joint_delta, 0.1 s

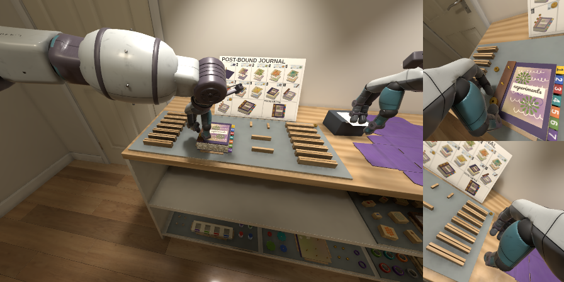R joints 149 70 -100 113 -104 71 -133, 741 -352 173, 0 0 -100, 100 0 0, 40, tips 22 28 153, 30 88 154, 6 88 154. L joints 145 40 -108 114 71 -94 119, 740 147 65, -3 -5 -100, -70 -71 6, 11, tips 24 -36 133, 26 -80 135, 9 -55 92. Torso joints 269. Base. Camera 266 16 411, 78 15 -61, 18 -98 0

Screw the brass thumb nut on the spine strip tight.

R498501499500499497501501t500500500i500500500m500500500 L499428480416630392762501t500500500i500500500m500500499 T502 B500500500
